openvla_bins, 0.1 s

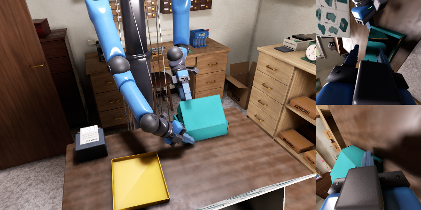R 144 154 943, 79 37 49, -55 78 30, 0. L 127 -26 968, 21 96 -20, -14 23 96, 55. Base. Camera 1536, -5 -84 -54

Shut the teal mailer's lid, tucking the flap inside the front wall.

128 128 128 128 128 128 0 128 129 130 129 127 128 137 128 128 128
